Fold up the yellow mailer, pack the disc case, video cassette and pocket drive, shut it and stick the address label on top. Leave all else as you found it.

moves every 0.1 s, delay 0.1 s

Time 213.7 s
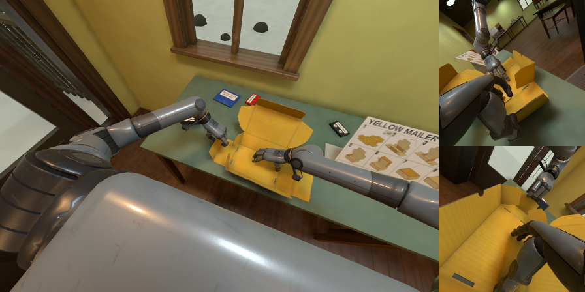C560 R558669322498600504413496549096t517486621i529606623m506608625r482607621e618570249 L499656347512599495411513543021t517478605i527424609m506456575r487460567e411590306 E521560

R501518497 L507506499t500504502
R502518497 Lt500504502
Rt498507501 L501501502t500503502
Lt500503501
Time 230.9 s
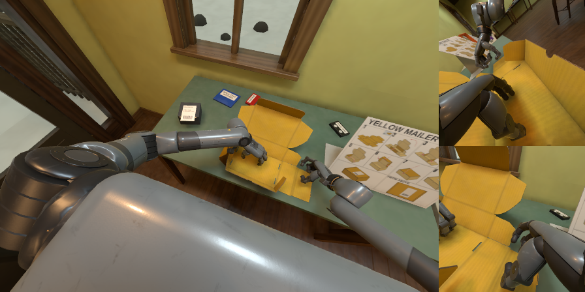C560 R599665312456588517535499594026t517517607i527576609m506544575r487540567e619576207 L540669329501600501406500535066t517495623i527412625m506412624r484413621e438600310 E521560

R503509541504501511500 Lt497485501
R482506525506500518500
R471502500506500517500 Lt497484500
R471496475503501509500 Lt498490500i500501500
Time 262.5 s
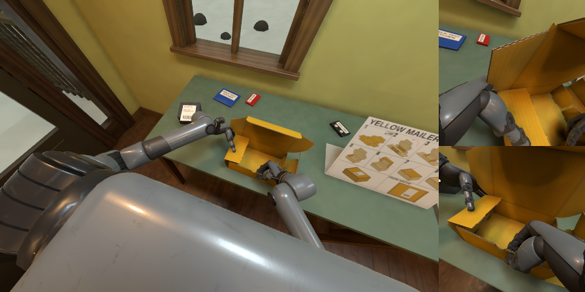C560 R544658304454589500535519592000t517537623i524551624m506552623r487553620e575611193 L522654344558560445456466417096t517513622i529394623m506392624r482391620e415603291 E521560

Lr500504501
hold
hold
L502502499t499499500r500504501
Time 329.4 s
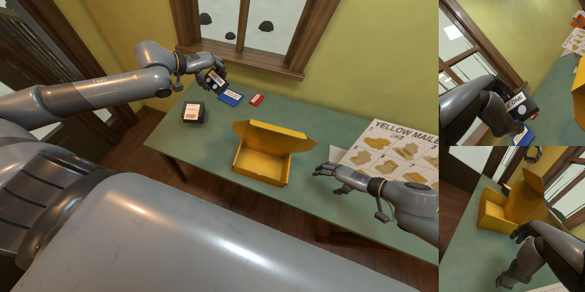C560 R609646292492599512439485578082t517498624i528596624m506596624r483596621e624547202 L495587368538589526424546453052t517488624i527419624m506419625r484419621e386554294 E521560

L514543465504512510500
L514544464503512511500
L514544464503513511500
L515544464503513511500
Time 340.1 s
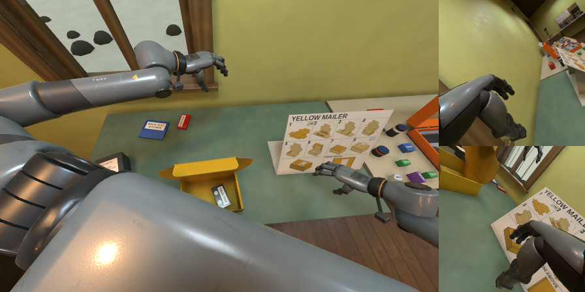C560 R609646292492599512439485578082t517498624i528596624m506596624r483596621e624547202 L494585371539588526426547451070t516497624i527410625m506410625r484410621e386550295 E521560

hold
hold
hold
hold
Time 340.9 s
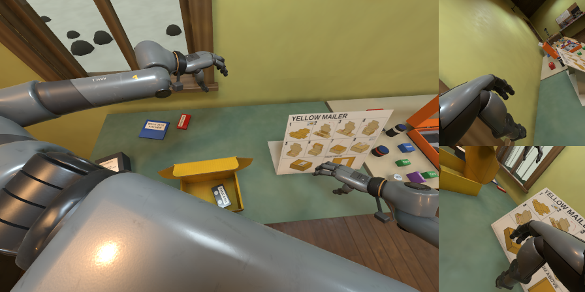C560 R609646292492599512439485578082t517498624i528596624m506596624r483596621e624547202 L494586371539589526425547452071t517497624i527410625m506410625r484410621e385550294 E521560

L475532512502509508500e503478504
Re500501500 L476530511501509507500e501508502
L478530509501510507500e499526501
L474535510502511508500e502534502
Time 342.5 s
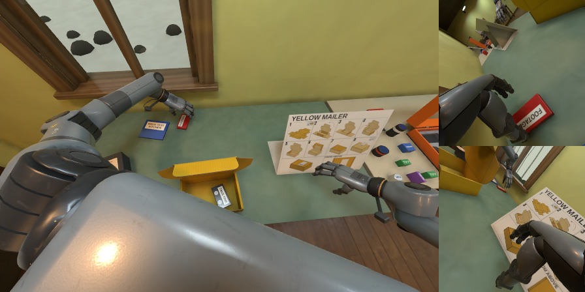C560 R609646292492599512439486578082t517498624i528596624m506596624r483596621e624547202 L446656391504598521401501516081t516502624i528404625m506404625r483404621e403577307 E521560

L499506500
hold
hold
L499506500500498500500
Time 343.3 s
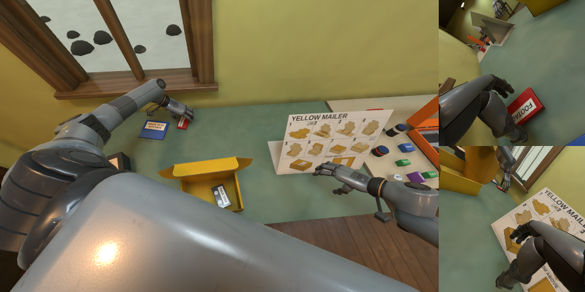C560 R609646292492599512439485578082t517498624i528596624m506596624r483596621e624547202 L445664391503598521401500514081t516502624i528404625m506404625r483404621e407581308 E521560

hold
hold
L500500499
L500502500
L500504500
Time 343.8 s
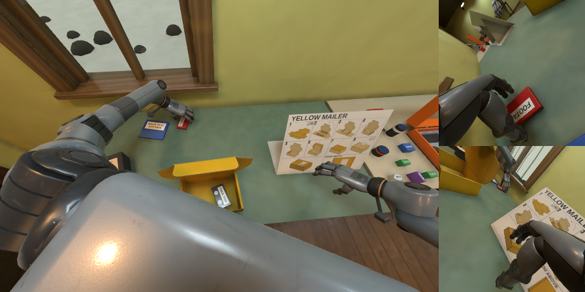C560 R609646292492599512439485578082t517498624i528596624m506596624r483596621e624547202 L445665391503598521401500514081t516502624i528404625m506404625r483404621e408582309 E521560

L500504500
L500504500
L500504500
L500504500
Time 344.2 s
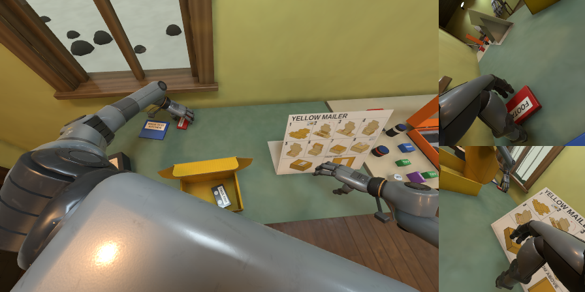C560 R609646292492599512439485578082t517498624i528596624m506596624r483596621e624547202 L445666391503598521401500514081t516502624i528404625m506404625r483404621e409583309 E521560

L500504500
L500504500
L500500500
hold
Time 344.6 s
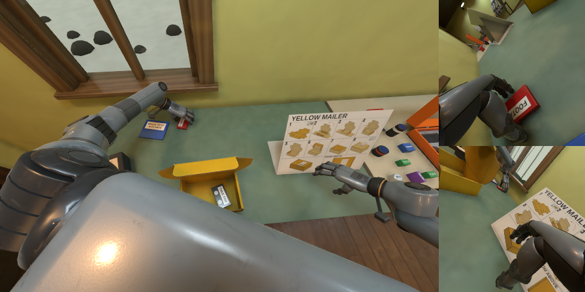C560 R609646292492599512439485578082t517498624i528596624m506596624r483596621e624547202 L445668391503598521401500514081t516502624i528404625m506404625r483404621e410584309 E521560

hold
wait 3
Lt500498500i500502500m500502500r500502500
Lt500495500i500504500m500505500r500505500
Li500504500
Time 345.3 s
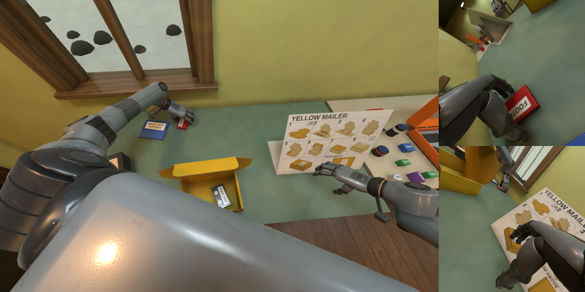C560 R609646292492599512439485578082t517498624i528596624m506596624r483596621e624547202 L445668391503598521401500514081t516502624i528404625m506405625r483405621e410583309 E521560

L499501500t500496500i500505500m500505500r500505500
Lt500496500i500505500m500505500r500505500
Lt500496500m500505500r500505500
L500501500t500496500i499506500m500505500r500505500
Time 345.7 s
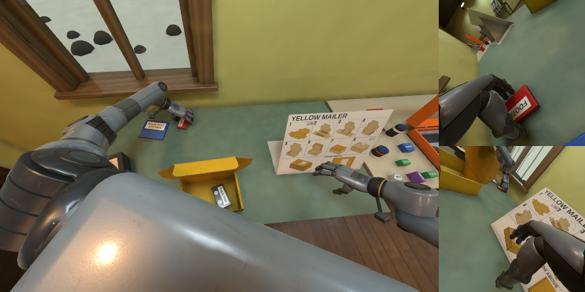C560 R609646292492599512439485578082t517498624i528596624m506596624r483596621e623547202 L445668391503598521401500514070t517496624i528408625m506411625r484411621e410583309 E521560

Lt500496500m500505500r500505500
Lt500496500i499506500m500505500r500505500
Lt500496500i499506500m500505500r500505500
Lt500496500i499506500m500505500r500505500
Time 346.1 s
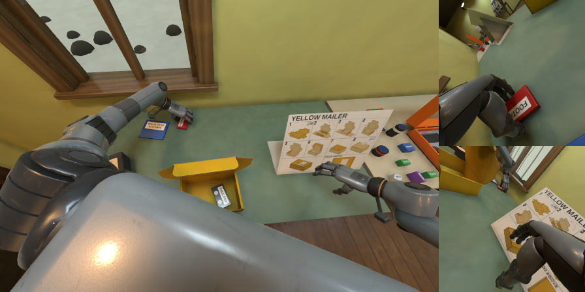C560 R609646292492599512439485578082t517498624i528596624m506596624r483596621e623547202 L445668391503598521401500514061t517491624i527412624m506417625r484417621e410584309 E521560

Lt500501500i499506500m500500499r500505500
Li499506501m500499500r500505500
Lr500505500
Li500505500r500505500
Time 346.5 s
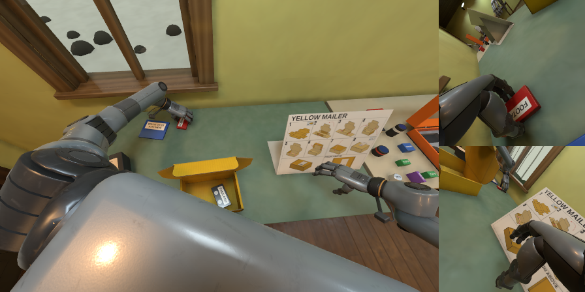C560 R609646292492599512439485578082t517498624i528596624m506596624r483596621e623547202 L445668391503598521401501514058t517492624i527416625m506418625r485423621e410584309 E521560

Lr500501500
Lr500499500
Li500505500
hold
hold
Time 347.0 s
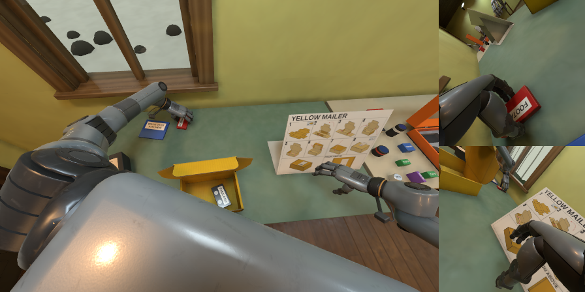C560 R609646292492599512439485578082t517498624i528596624m506596624r483596621e623547202 L445667391503598521401501514057t517492624i527420625m506417625r485425621e410584309 E521560

Lt500491500m500503500
Lt501482499i499508499m500505499r500501500
Lt502474497i499513498m500507498r500502500
Lt502477497i499514498
Lt502476496i499516497m500509498r500504499
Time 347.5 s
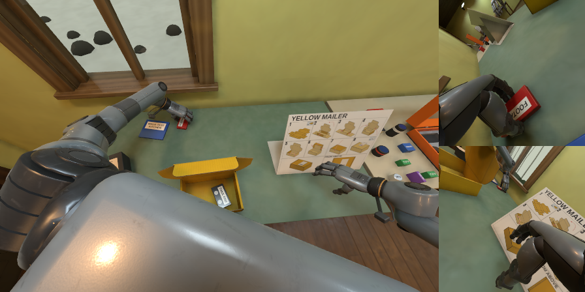C560 R609646292492599512439485578082t517498624i528596624m506596624r483596621e623547202 L445668391503598521401500514052t517489624i527420624m506420624r485425621e410583309 E521560

hold
hold
Lm500508499
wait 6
L499500500
L499496500
L499491500
L500481500
L502474499
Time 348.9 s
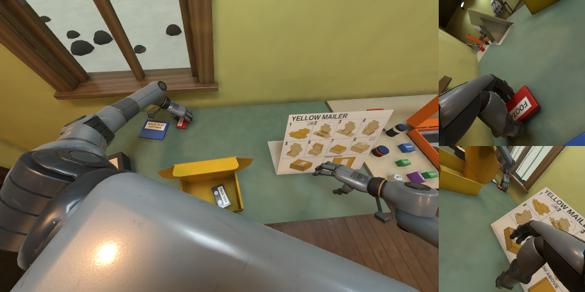C560 R609646292492599512439486578082t517498624i528596624m506596624r483596621e624547202 L445666391503598521401500514052t517489624i527421624m506420625r485425621e408583308 E521560

L513474491498496499500
L526477482495492498500
L535477475494490498500
L539476473494490497500e483485490
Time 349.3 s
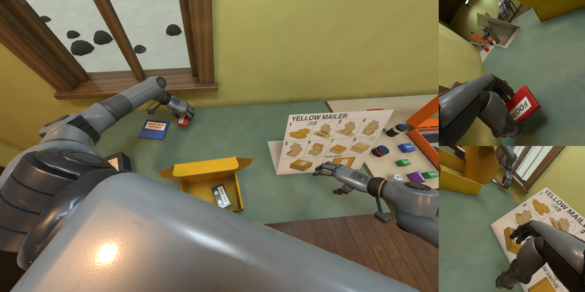C560 R609646292492599512439486578082t517498624i528596624m506596624r483596621e624547202 L451655387503598518400502508052t517489624i526421624m506420625r485425621e401578305 E521560

L540476472493489497500
L540476472493489497500
L538476474494489497500
L535478476494490497500
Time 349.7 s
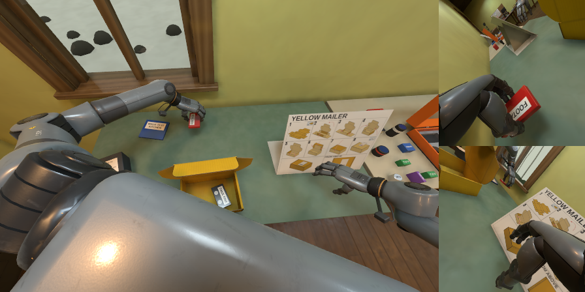C560 R609646292492599512439485578082t517498624i528596624m506596624r483596621e624547202 L468645375505599509401505491052t517489624i526421624m506420625r485425621e395572301 E521560

L529482479495492497500
L523486484496494498500
L513492491498496498500
L504497497
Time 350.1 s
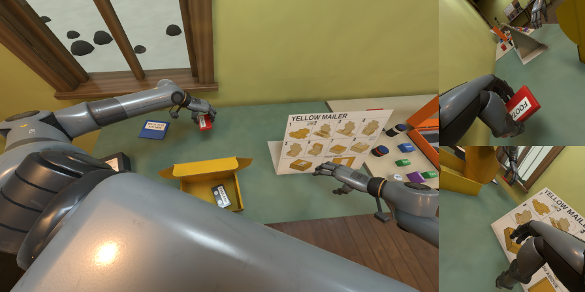C560 R609646292492599512439485578082t517498624i528596624m506596624r483596621e623547202 L482636365507600503403508478052t517489624i526421624m506420625r485425621e393569301 E521560

hold
hold
hold
B495500507
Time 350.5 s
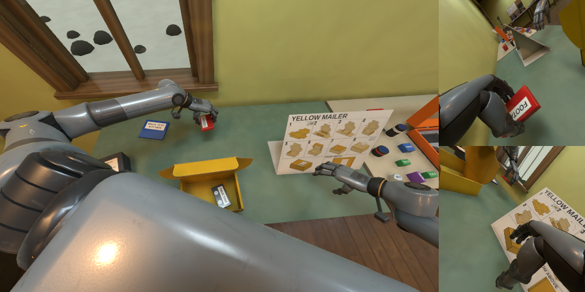C560 R609646292492599512439485578082t517498624i528596624m506596624r483596621e624547202 L483636365508600502403509476052t517489624i526421624m506420625r485425621e393569300 E521560

B485500520
L498499498500500500500 B474499536
R497497497 B464498550
R496497498 B455497560
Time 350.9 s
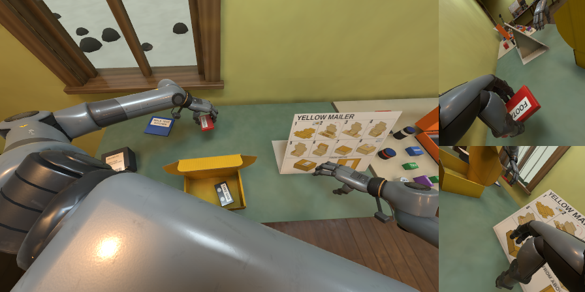C560 R608647291492599512439486578082t517498624i528596624m506596624r483596621e622547201 L482636364508600502403508476052t517489624i526421624m506420625r485425621e392569299 E521560

B450497566
L499499499 B447497569
B446496571
B447496569
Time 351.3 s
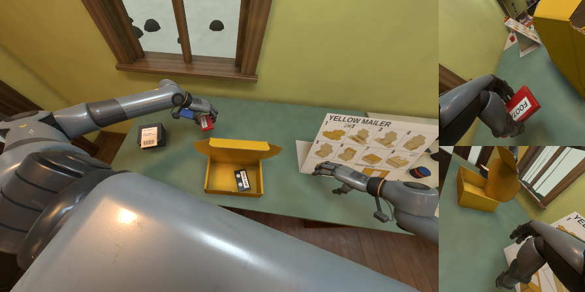C560 R609646292492599512439486578082t517498624i528596624m506596624r483596621e624548202 L483636364508600502403509476052t517489624i526421624m506420625r485425621e393569300 E521560

B452497563
L501499500 B458498552
B467498541
R503502501 B477499529
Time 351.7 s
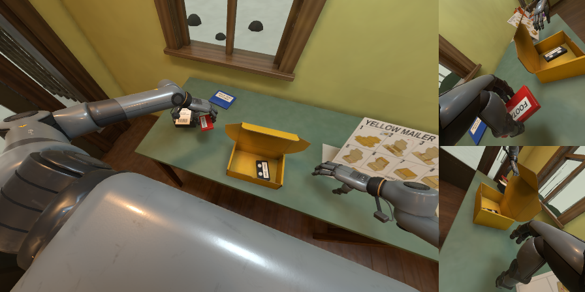C560 R609646293492599512439486578082t517498624i528596624m506596624r483596621e625548203 L483636365509600502403509476052t517489624i526421624m506420625r485425621e394569301 E521560

L503501502 B488499513
R502502501 L503501503
hold
hold
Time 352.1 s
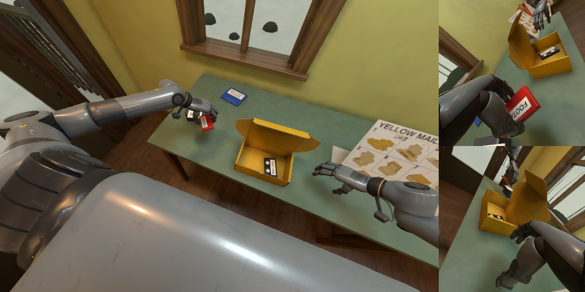C560 R609646292492599512439486578082t517498624i528596624m506596624r483596621e624548203 L483636365509600503403509476052t517489624i526421624m506420625r485425621e393569301 E521560

L500500499
hold
hold
hold
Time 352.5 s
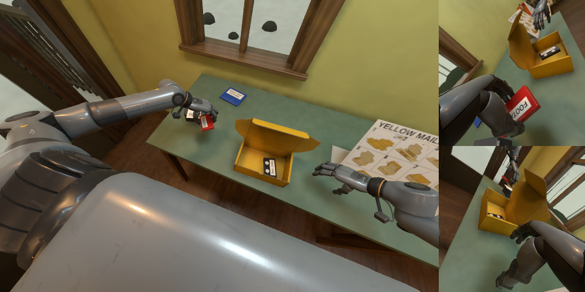C560 R609646292492599512439485578082t517498624i528596624m506596624r483596621e624548202 L483636365508600502403509476052t517489624i526421624m506420625r485425621e393570300 E521560

hold
hold
L502500497 B500500500
L513501484503503500500
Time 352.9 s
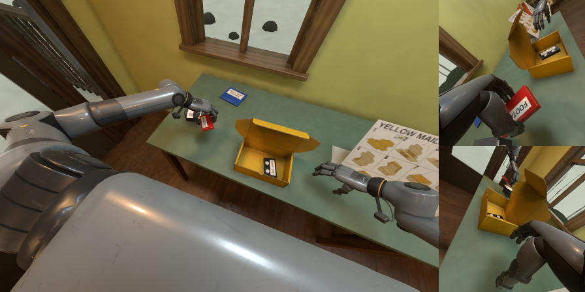C560 R609646292492599512439485578082t517498624i528596624m506596624r483596621e623548202 L483636365508600502403509476052t517489624i526421624m506420625r485425621e393569300 E521560

L525502469507506501500
L533503461509508501500
L536504457509509500500
L537504456509509500500
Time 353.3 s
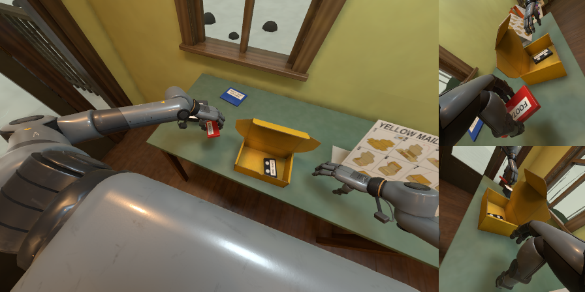C560 R609646292492599512439486578082t517498624i528596624m506596624r483596621e624548202 L493637353508599510402509485052t517489624i526421624m506420625r485425621e393573298 E521560

L537504456509508500500
L539504459509508500500
L541503462508508501500
L546502468507507500500
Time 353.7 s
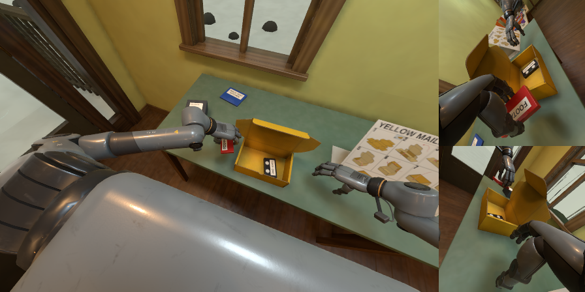C560 R609646292492599512439486578082t517498624i528596624m506596624r483596621e624548202 L510639335509597522400510499052t517489624i526421624m506420625r485425621e399586295 E521560

L549503474506506500500
L549503479505505500500
L546505485503505500500
L533511495
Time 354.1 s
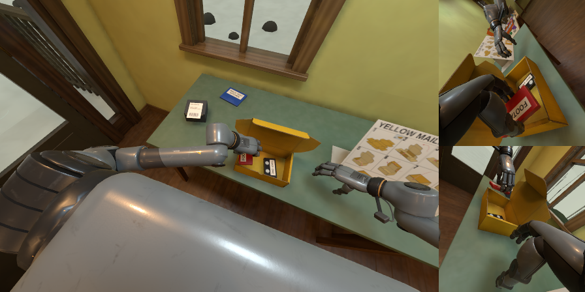C560 R609646292492599512439486578082t517498624i528596624m506596624r483596621e623547202 L531641323511595530401508510052t517489624i526421624m506420625r485425621e415600295 E521560

L519515504499502500500
L508510505498501500500
hold
L499500500
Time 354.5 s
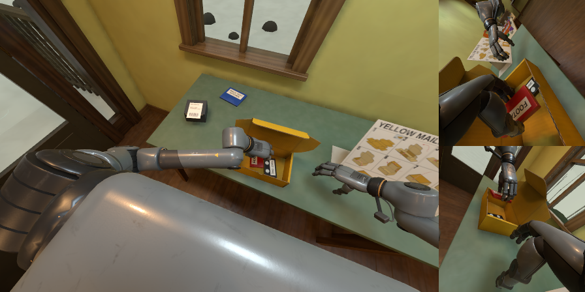C560 R608646292492599512439486578082t517498624i528596624m506596624r483596621e623547202 L541646322511595529401508513052t517489624i526421624m506420625r485425621e425604298 E521560

hold
L500503501
L501516504497500502500
L502529506494500504500
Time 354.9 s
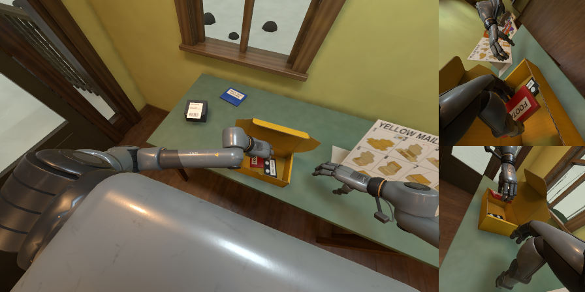C560 R609646292492599512439485578082t517498624i528596624m506596624r483596621e623548202 L541646323511595529401508513052t517489624i526421624m506420625r485425621e425604298 E521560

L503531505494500504500
L502529503495500504500
L501523501495500503500
L500518500495500502500
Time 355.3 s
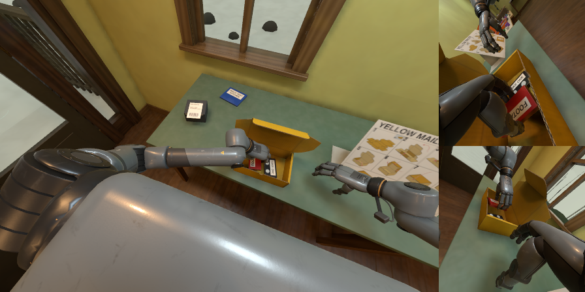C560 R608646292492599512439486578082t517498624i528596624m506596624r483596621e623548202 L542660324505598521401503512052t517489624i526421624m506420625r485425621e430605300 E521560

L499514501495500502500
L500510501496500502500
L500505501498500501500
hold
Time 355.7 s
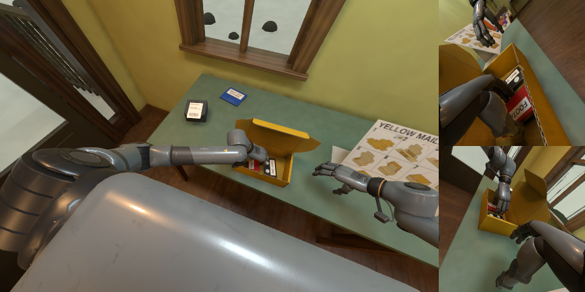C560 R609646292492599512439486578082t517498624i528596624m506596624r483596621e624548202 L542666324502599514401500512052t517489624i526421624m506420625r485425621e433604301 E521560

hold
L500501500t501487499i500507499m500504499r500501500
Lt501500500i500501500m500501500r500501500
Lt500501500i500499500m500499500r500499500
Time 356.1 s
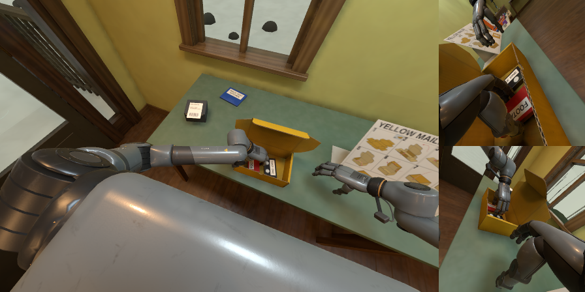C560 R609646292492599512439485578082t517498624i528596624m506596624r483596621e624548202 L542667324502599513401500512053t517490624i527421624m506420625r485425621e433604301 E521560

Lt500501500i500498500m500498500r500498500
Lt500501500i500498500m500497500r500497500
Lt500502500i500497500m500497500r500496500
Lt500507500i501492500m500492500r499487500
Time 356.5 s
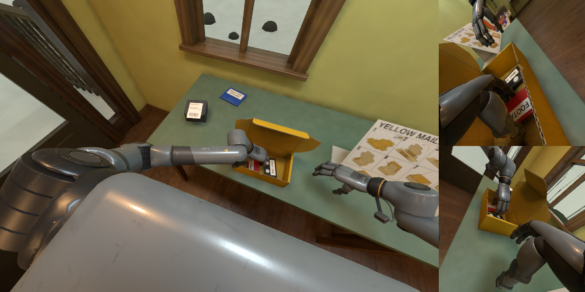C560 R609646292492599512439485578082t517498624i528596624m506596624r483596621e623548202 L542667324502599513401500512057t517492624i527418624m506418625r485424621e433605301 E521560

Lt500505500r499487500
Lt500502500
Lr500497500
L499495499502500499500
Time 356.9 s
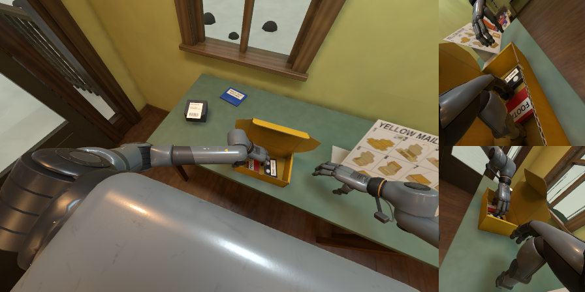C560 R609646292492599512439485578082t517498624i528596624m506596624r483596621e623548202 L542667324502599513401500512070t517497624i527411624m506411625r484411621e433604301 E521560

L499485499508500497500
L499476499510500496500
L499469498507500495500
L498466497505500496500
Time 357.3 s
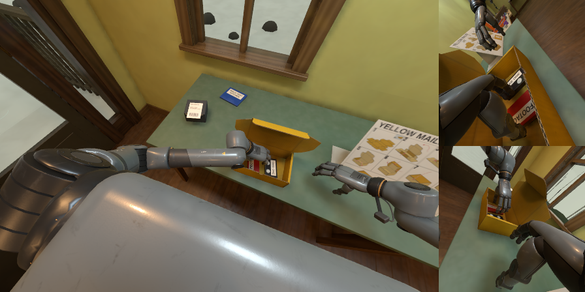C560 R609646292492599512439485578082t517498624i528596624m506596624r483596621e623548202 L542661324506597522401503512070t517497624i527411624m506410625r484410621e430605299 E521560

L497466494505500497500
L486472497503500498500e482495495
L467483504499500500500
L451490510495499501500
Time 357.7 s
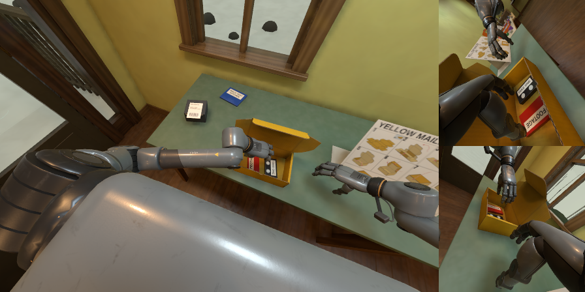C560 R608647292492599512439485578082t517498624i528596624m506596624r483596621e623548202 L539646323511595528401507513070t517496624i527411624m506410625r484410621e423603298 E521560

L443491516493497501500
L442492521491493500500
L444494526488488499500
L446496530487485498500
